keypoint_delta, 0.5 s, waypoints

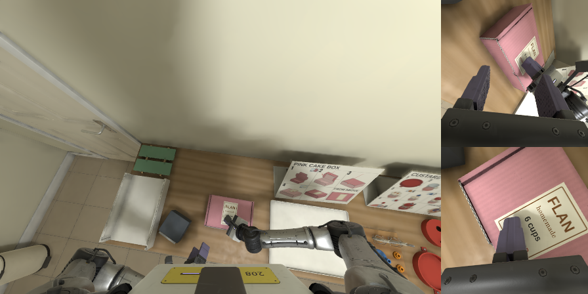R 37 842 -82, -56 77 32, 49 -1 87, 0. L -87 755 -185, 30 64 71, 59 -70 39, 65. Base. Head 0 69. Camera 932, 0 93 36, 100 0 0

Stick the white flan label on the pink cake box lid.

R499503500499500495503500503 L482493499512499496496503501 B500500500
